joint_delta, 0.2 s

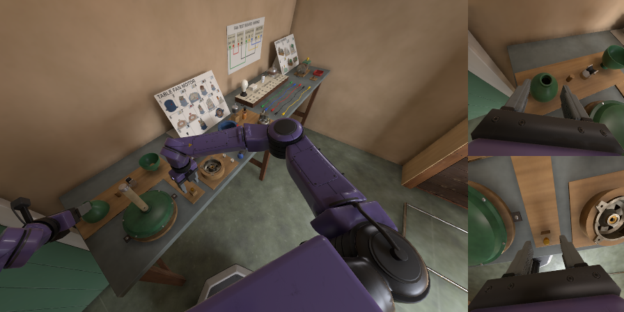R joints 92 15 76 82 67 92 12, 512 -3 858, 0 0 -100, 47 -88 0, 54. L joints 145 85 16 120 30 43 50, 548 386 894, 74 0 -67, 0 -100 0, 60. Torso joints 718. Base. Camera 121 -32 1431, 60 -27 -75, -41 -91 0

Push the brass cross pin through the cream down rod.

R478494492489491479508474 L500501500500500500499500
